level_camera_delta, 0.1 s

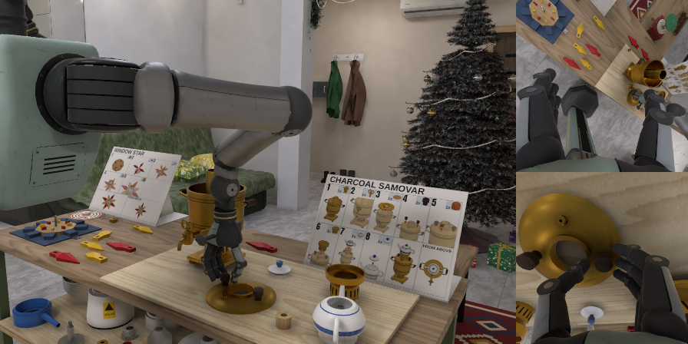R -77 481 1094, 1 100 -1, -80 2 60, 37, tips 0 -28 144, 23 25 146, 0 27 146, -23 25 147. L -561 6 1260, 29 90 32, 95 -30 -1, 126, tips 0 76 145, 23 -74 147, 0 -74 147, -23 -74 147. Base. Camera 536, 0 19 98, 100 -1 0

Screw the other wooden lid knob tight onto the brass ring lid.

R500500500499447500499t500500500i500500500m500498500r500500500 L500500500500500500500 B500500500
